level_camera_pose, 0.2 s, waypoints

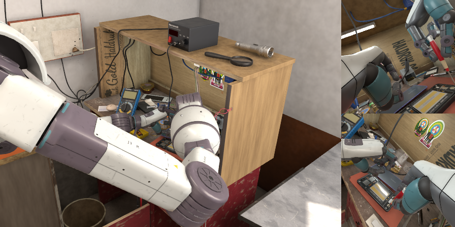R 81 731 1163, -4 100 8, 28 -7 96, 0, tips 22 44 152, 24 70 155, 9 56 79. L 44 764 1285, 73 65 21, -57 75 -34, 0, tips 24 -45 133, 27 -72 136, 9 -54 92. Base. Camera 1592, 1 47 88, 100 -3 0
R520683541496600508528493596000t500500500i500500500m500500500 L511691571573565521443575466000t500500500i500500500m500500500 B500500500

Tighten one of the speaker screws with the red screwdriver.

R521683541496600508528493596000t502514496i502486495
